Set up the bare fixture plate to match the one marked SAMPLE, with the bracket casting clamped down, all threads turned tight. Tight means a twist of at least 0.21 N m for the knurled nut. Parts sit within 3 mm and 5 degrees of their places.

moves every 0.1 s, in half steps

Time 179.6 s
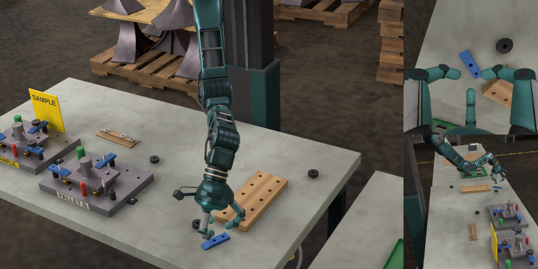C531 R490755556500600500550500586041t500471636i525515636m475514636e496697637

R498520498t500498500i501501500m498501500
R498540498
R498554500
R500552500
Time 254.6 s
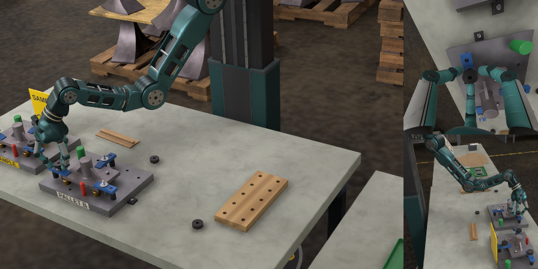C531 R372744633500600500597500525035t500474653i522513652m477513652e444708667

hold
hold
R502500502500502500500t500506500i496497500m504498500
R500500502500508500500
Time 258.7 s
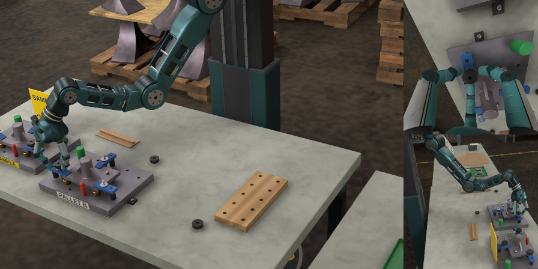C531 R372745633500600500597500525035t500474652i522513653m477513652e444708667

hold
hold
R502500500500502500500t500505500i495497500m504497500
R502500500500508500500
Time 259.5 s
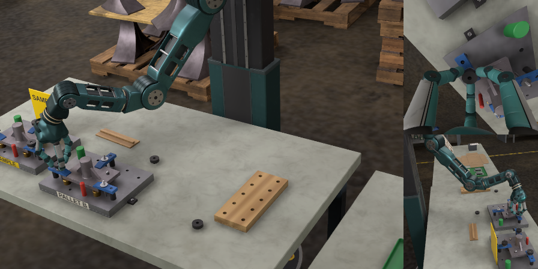C531 R372745633500600500599500483027t500477652i517510652m480511652e444706664

R500498500502618500500t500514494i485491492m517490491
R498498500502622500500i486492493
R498498500502622500500
R498498500500620502500
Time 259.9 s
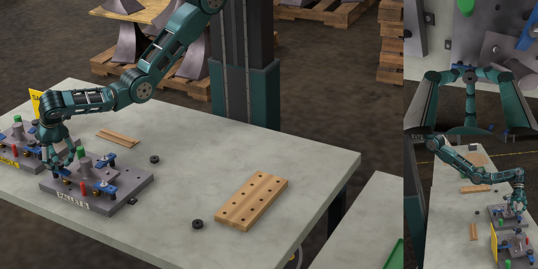C531 R372745633501600500552500414025t500478652i517510651m481511652e437695656

R498498502500610502500m516490492
R498498502498600502500
R498498502497590505500
R499498504494580508500
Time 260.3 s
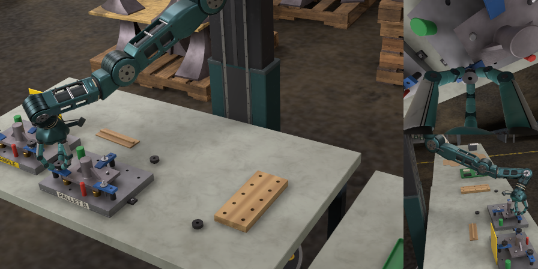C531 R372745633497600499486499401025t500478652i517510651m481511652e427678651

R499496506493560506500
R499498506495532503500
R499498504
hold
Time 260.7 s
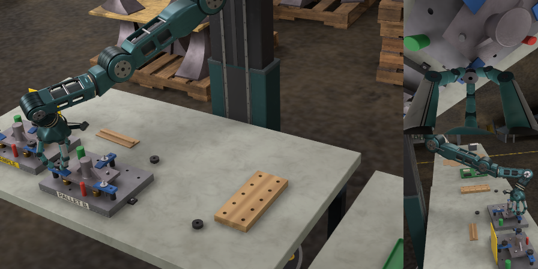C531 R372745633494600498466496406025t500479652i517510652m481511652e425675652

hold
R499498504500498500500t500506497i491495496m510494495
R499498504500492498500t500501500i499500500m501499500
R498498502501474496500t500499500i501500500m499500500
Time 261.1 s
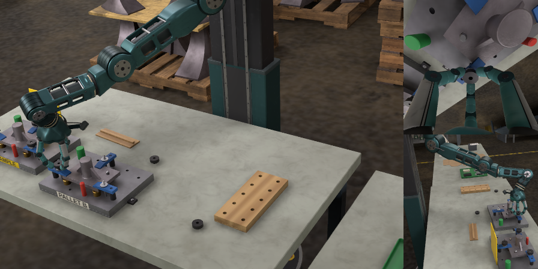C531 R372745633495600498470497405028t500478652i519511652m480512653e425674652

R498498502503454493500t500498500i501501500m499501500
R498500500505432495500t500497500i500500499m498501499
R500502498503416495500i500500499
R500502498502402498500t500499500
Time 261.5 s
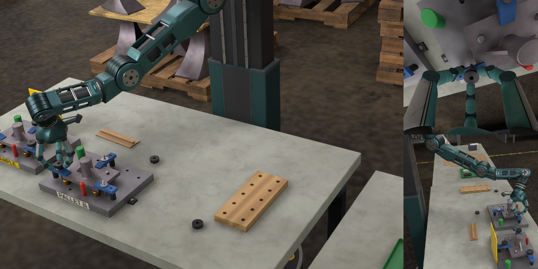C531 R372745634500600500519500402032t500476652i521512652m478513652e429682652

R500502498502390498500
R502502500500382500500
R502500502500380500500
R503500503500380500500t500499500i502501500
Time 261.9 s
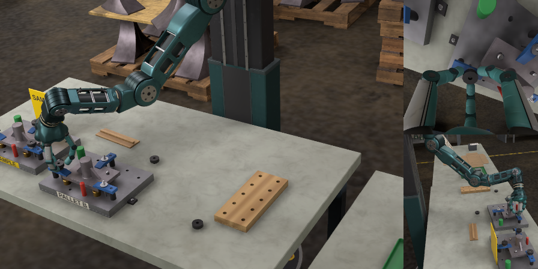C531 R372745633501600500585499447032t500476652i521512652m478513652e439699658

R500500502500378500500t500498500
R498500500498388502500
R498500500498408502500
R500500502500438500500t500500501m499500501
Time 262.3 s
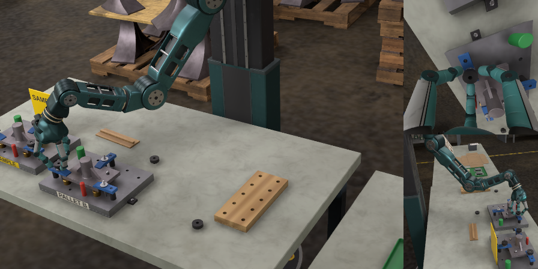C531 R372745633500600501599500517035t500474652i523513652m478513652e444707666

R500500502500470500500t500500501
R500500500
hold
hold
Rt500506500i497498501m505497500
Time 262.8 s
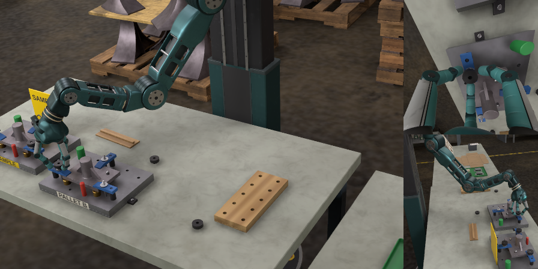C531 R372745633500600500597500524036t500474653i523513652m477513653e444708667

R500500500500506500500
R500500500500524500500t500506499i496498500m505497499
R500500500500548498500t500500499i495497499m501499499
R502500502500580498500t500504498m504498498
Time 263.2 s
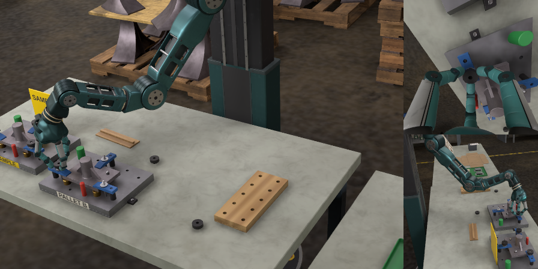C531 R372745633501600500600499501029t500477653i519511653m480512653e444707666

R502500502500604500500t500509497i491495496m510494496
R500500500502618502500t500514495i488493494m516491493
R500500500502622500500t500516493i486491492m518489491
R500500500502622500500
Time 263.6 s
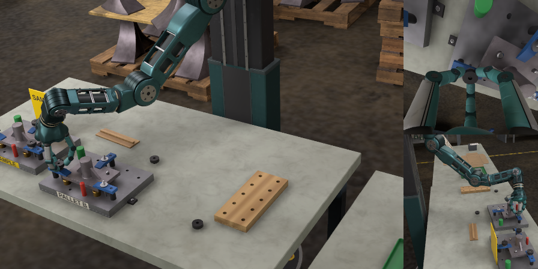C531 R372745633501600500569499427025t500479652i517510652m481511652e439699658

R500498500500618500500
R500498500500608502500t500514494m517489491
R498498502498598502500
R500498502497588505500
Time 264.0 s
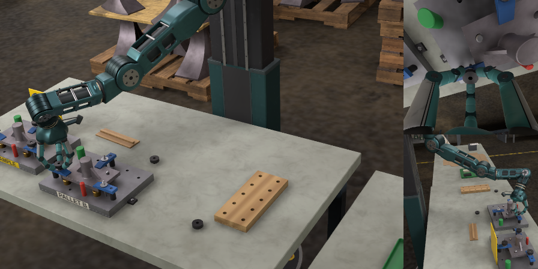C531 R372745633499600499501499400025t500479652i517510652m481511652e429682652

R501498504495578507500
R501498504494560508500
R499498504495534503500
hold
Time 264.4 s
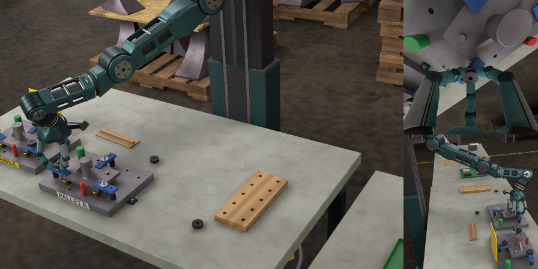C531 R372745633494600498466496406025t500479652i518510652m481511653e425675652

Rm517489490
Ri485491492m517488490
Rt500508497i491495496m511493495
R498498502500496500500t500501499i498499499m502499499
R498498502502488500500t500499500i501500500m499500500
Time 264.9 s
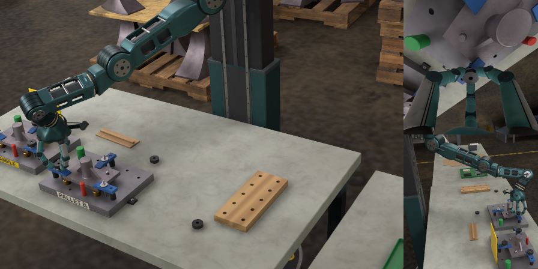C531 R372745633495600498467497405027t500479652i519511652m480512653e424674652

R498498502503468497500t500498500i501501500m499501500
R498500500503446495500t500498500i501501500m499501500
R498502498503426493500t500497500i501501499m498501499
R500502498503412495500t500497500i501501499m498501499
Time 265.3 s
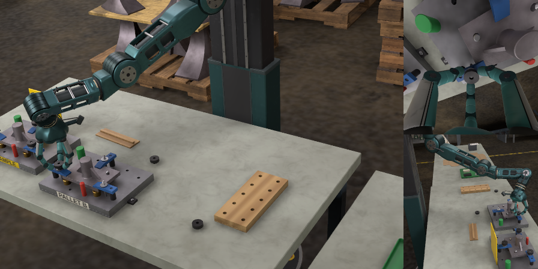C531 R372745633500600499508499400032t500476652i521512652m478513653e428680652

R500502498503400497500m498501500
R502502500502388500500
R502500500500380500500t500499500i501501500
R502500502500378500500
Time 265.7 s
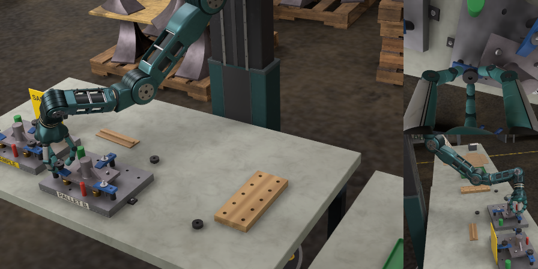C531 R372745633501600500577499436036t500474652i522513652m476514653e438697657

R500500502500380500500
R500500502498380500500m501500499
R498500502498394502500
R498500502498416502500i500500501
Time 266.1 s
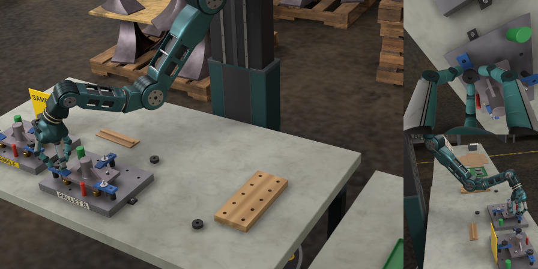C531 R372745633500600500600500509036t500474652i523513652m477513652e444707665

R500500500500448500500
R500500500
hold
R500500500500500500500
hold
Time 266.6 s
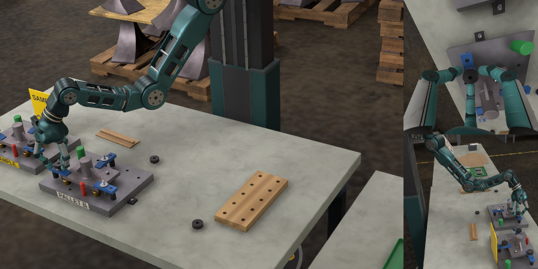C531 R372745633500600501597500525036t500474652i523513653m477513652e444708667

Rt500501500i498499499
Rt500505500i495497499m503498500
R500500502500504500500i495497500
R500500500500520500500t500505500m503498500
R502500500500540500500t500499500i496498500m504498500
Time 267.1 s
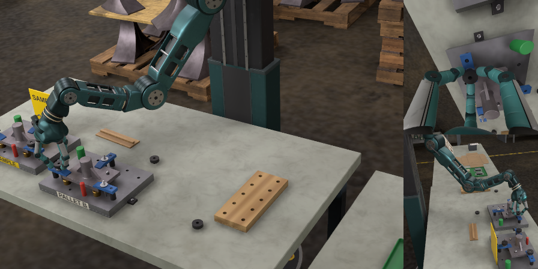C531 R372745633500600500598500520029t500477653i519511653m479512652e444707667

R502502500500568500500t500504498i496498498m504498498
R502502500500598500500t500509496i490494495m509495496
R500500500500616500500t500512496i489493494m511494495
R500500500500622500500t500513495i488493493m512493494
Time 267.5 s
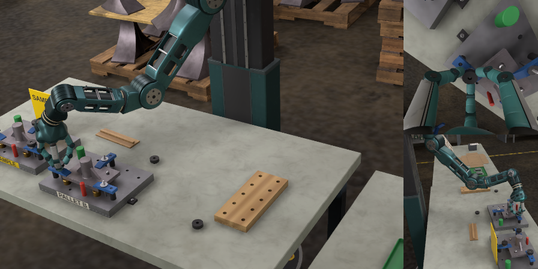C531 R372745633500600500591499459026t500478652i517510652m480511652e442703661

R500500498502622500500t500513495i487492493m514492493
R500498498502620500500t500513494i486491492m515491492
R498498500500612502500
R498498502499602504500
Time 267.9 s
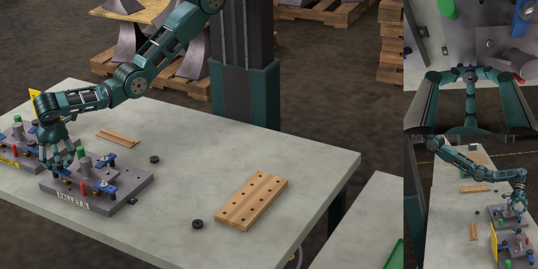C531 R372745633500600500530500405025t500479652i517510652m481511651e432688653

R498498502497594505500
R498498502493584506500
R499498504493568506500
R499498504495538505500
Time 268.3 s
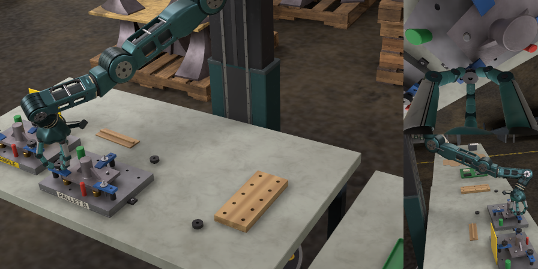C531 R372745633495600498472497404026t500479652i517510652m481511652e425674651

hold
R498498502498502500500
hold
hold
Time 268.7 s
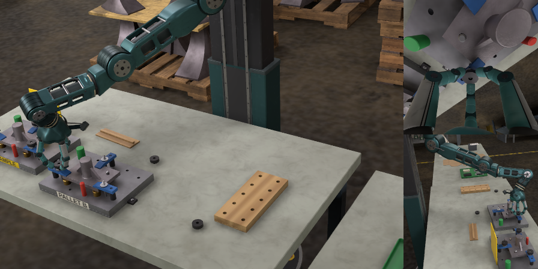C531 R372745633495600498466496406026t500479652i517510652m480511652e425674652

R498498502498498500500t500508497i489494495m511493495
R498498502500492500500t500502499i497498499m503498499
R498498502502474498500t500499500i501500500m499500500
R497498503503454495500t500498500i501501500m499501500
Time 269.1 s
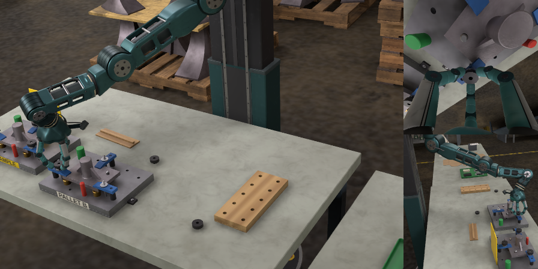C531 R372745633496600498473497404028t500478652i518511652m479512652e425674651

R496500501503432495500t500498500i501501499m499501499
R498502498503416495500t500497500i501500499m498501499
R500502498503402497500
R500502498502390500500
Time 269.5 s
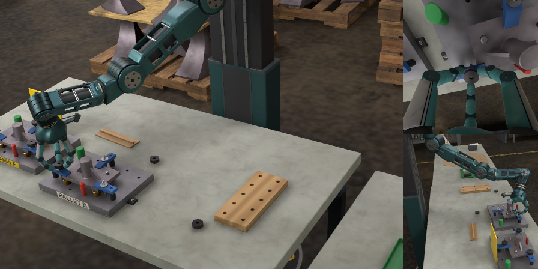C531 R371745633500600499528499404033t500476652i521512652m477513652e432687653

R502502500500382500500m501500500
R502500502500380500500
R501500504500380500500i501501500
R500500502500378502500t500499501m500500501
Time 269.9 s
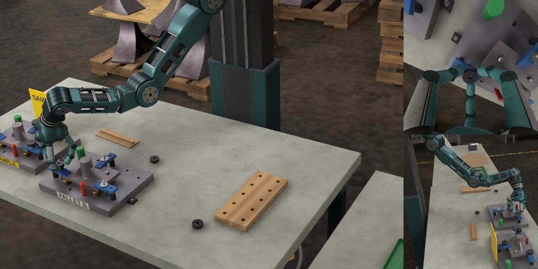C531 R372745633501600500590499457033t500475652i521512652m478513651e441702660

R500500502498388502500i502501501
R500500500498410500500
R498500502500438500500
R498500500500470500500
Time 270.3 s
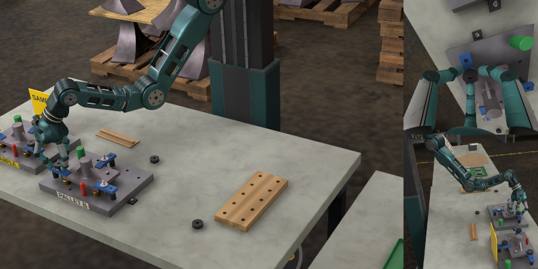C531 R372745633500600500598500521035t500474653i523513653m477513652e444707667

Rt500499500
hold
R502500500500500500500
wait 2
R500500500500502500500t500506500i495497500m504498500
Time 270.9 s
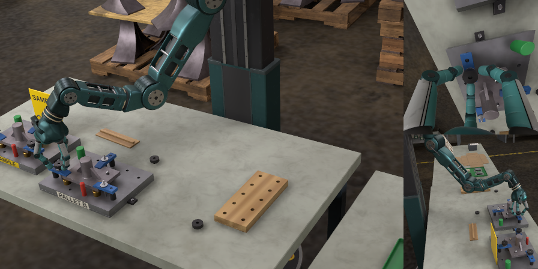C531 R372745633500600500597500525036t500473653i523513653m477513652e444708667

R500500500500506500500
R500500500500524500500t500506500i495497500m504497500
R500500500500548500500t500502499m501500499
R502500502500580500500t500507497i493496497m507496497
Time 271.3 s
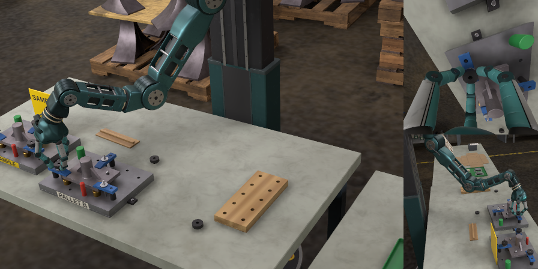C531 R372745633500600500600500508028t500477653i519511653m480512653e444707666

R502502502500604500500t500511495i487493493m513492494
R500500500502618500500t500515493i484491491m517490491
R500500500502622500500
R500498500500622500500
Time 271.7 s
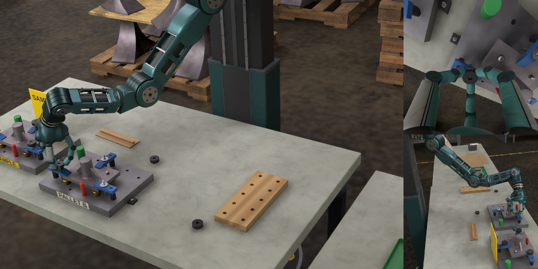C531 R372745633501600500576500435025t500479652i517510652m481511652e439699658

R500498500500620500500
R498498500500610502500
R498498500499600504500
R500498502497590505500
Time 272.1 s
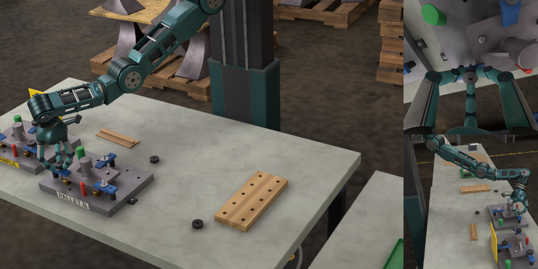C531 R372745633499600500508500400025t500479652i517510652m481511652e429682652

R501498504493578506500
R501498504493558506500
R499498504497530505500
R499498504498510502500
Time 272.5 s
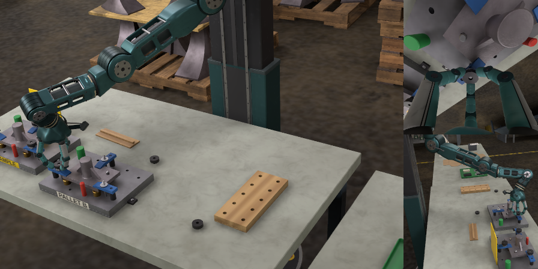C531 R372745633494600498467496406025t500479652i518510652m481511652e425674652

hold
R498498502
hold
hold
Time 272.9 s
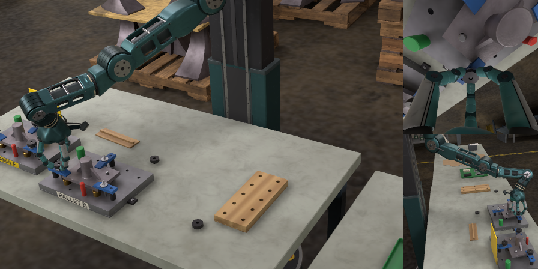C531 R372745633494600498466496406025t500479652i518510652m481511652e425674652

R498498502498498500500t500507498i491495496m509494496
R498498502500492500500t500501500i499499500m501499500
R498498502502474498500t500499500i501500500m499500500
R498500502503454495500t500498500i501501500m499501500
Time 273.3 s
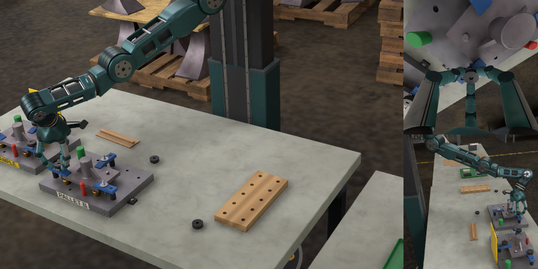C531 R372745633496600498477498403029t500478652i520511653m479512653e425675651

R498502500505430493500t500497499i501501499m499501499
R498502498505412495500t500497500i501501499m498501499
R499502496503398497500m498501499
R502500498502388500500t500499500
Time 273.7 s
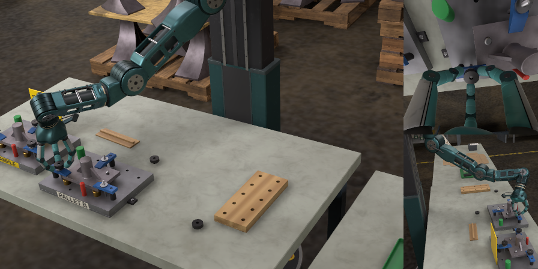C531 R371745633500600500539500408033t500475652i521512652m477513652e432687653

R502500500500382500500m500500501
R501500504500380500500t500499500i502501500
R501500504500380500500
R500500502500378500500t500499500
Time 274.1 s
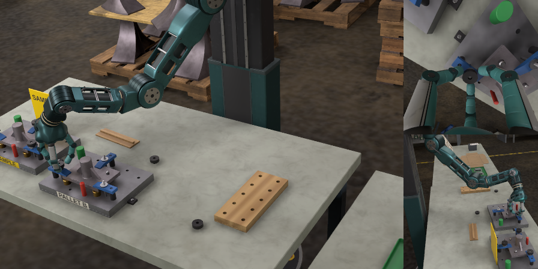C531 R372745633501600501595500469035t500475652i523513652m477513653e442703660

R500500500500390500500
R500500500498410500500
R500500500498442500500
R498500502498472500500
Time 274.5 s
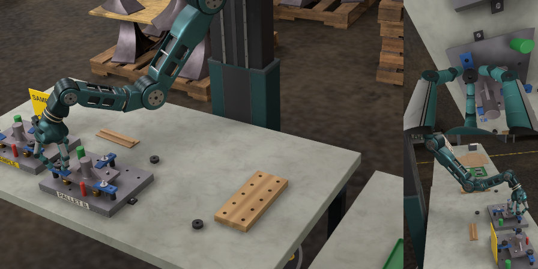C531 R372745633500600500597500524036t500474652i523513652m477513653e444708667

hold
R500500500500500500500
hold
R502500500
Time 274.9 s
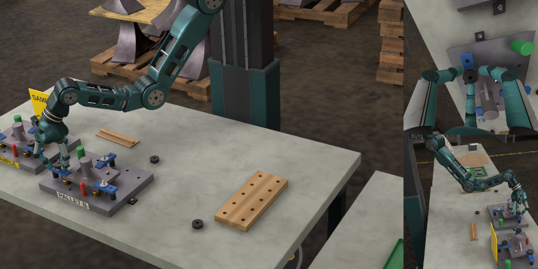C531 R372745633500600500597500525036t500474652i523513652m477513653e444708667

Rt500504500i496498500m505497499
R500500500500504500500
R500500500500516500500i496498500
R500500500500534500500t500499500i496498500m501500500
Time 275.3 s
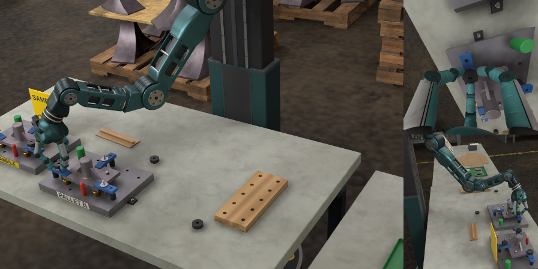C531 R372745633500600500598500518029t500477652i520511652m480511653e444708667

R500500500500562500500i496498500
R500500500500592500500i498499500
R500500500500614500500t500506498i495497497m507496497
R498500498502622500500t500511497i489494494m514492494
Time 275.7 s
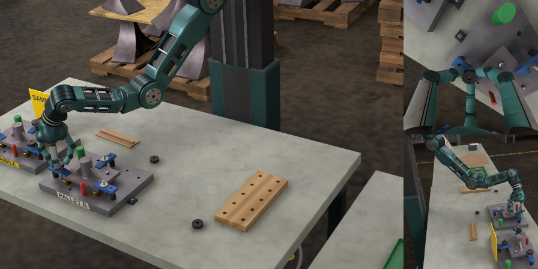C531 R372745633500600499588499453027t500477652i517510652m480512653e442704661

R498500498502622500500t500514494i485491491m518489490
R498500498502622500500t500512495
R498498500500616502500t500512495m517490491
R498498502498604502500
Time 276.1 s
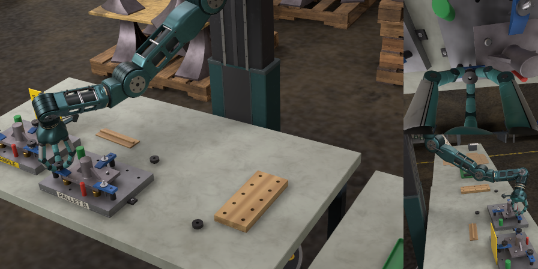C531 R372745633499600500525500403025t500478652i517510651m481511652e433689653

R498498502497596503500
R499498504495584505500
R499498504494572508500
R499498504495546505500
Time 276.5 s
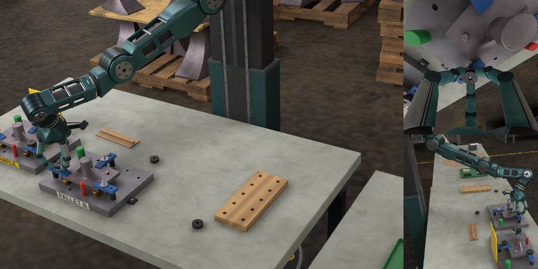C531 R372745633494600498470497405025t500478652i517510651m481511652e426675651

hold
R499498504
hold
hold
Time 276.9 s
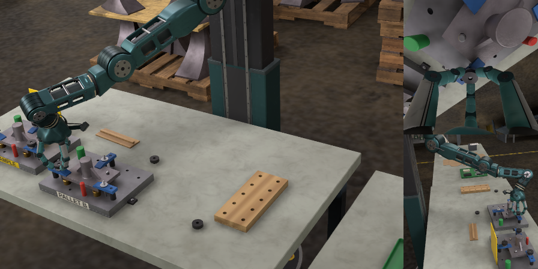C531 R372745633494600498467496406025t500479652i517510651m481511652e425674651

R499498504498498500500t500509496i488494494m515493493
R499498504500492498500t500503499i495498498m506497498
R499498504501476496500t500499500i501500500m499500500
R497498503503456493500
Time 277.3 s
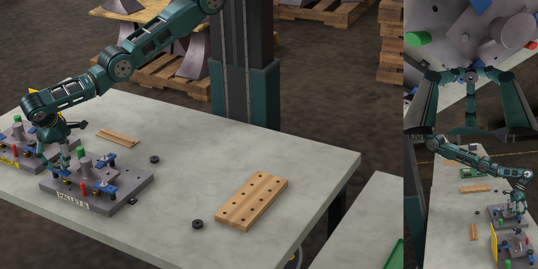C531 R372745633496600499477498403028t500478652i519511652m479512653e425674651

R498500500505430495500t500498500i501500500m499501500
R498502498503412495500t500497500i500500499m498501499
R502502500503398495500
R500500500502388498500t500499500
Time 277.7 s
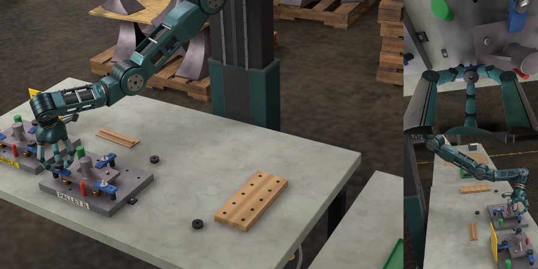C531 R372745633501600500539500408032t500475652i520512652m478513652e432687653

R502502500500382500500
R500500502500378502500
R500500502500378500500
R500500502500378500500i502501500
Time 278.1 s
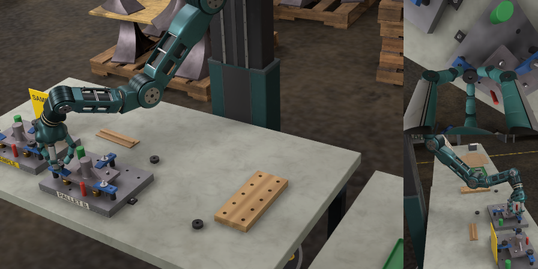C531 R372745633501600501595499469033t500475652i520512651m477513652e442702660

R500500502498390500500t500499500
R500500502498410500500t500499501i502501501
R500500500498442500500i502501501
R500500500500472500500
